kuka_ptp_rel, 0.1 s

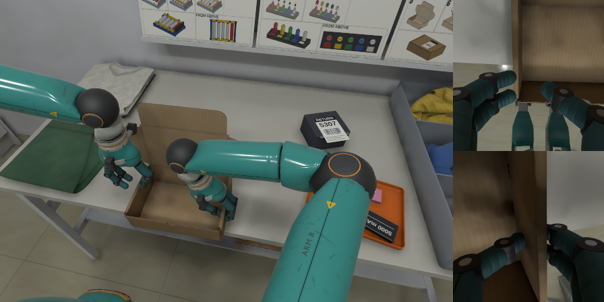R joints 113 49 -88 110 -90 96 -6, 440 -135 850, 0 -34 -94, 1 -94 34, 4, tips 0 -10 144, 12 11 146, -12 11 146. L joints 141 58 -107 114 -66 68 -15, 433 88 941, 0 -1 -100, 0 -100 1, 26, tips 0 22 146, 12 -21 146, -12 -21 147. Torso joints 404. Base. Camera 125 -212 1477, 64 14 -76, 20 -98 -1

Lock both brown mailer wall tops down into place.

R: PTP_REL {A1 -0.07, A2 0.47, A3 -0.02, A4 -1.78, A5 -0.34, A6 -0.04, A7 -2.26}
R: GRIP(0.0)
L: PTP_REL {A1 -0.72, A2 -1.48, A3 0.42, A4 -2.83, A5 0.27, A6 0.50, A7 -1.19}
L: GRIP(26.3)
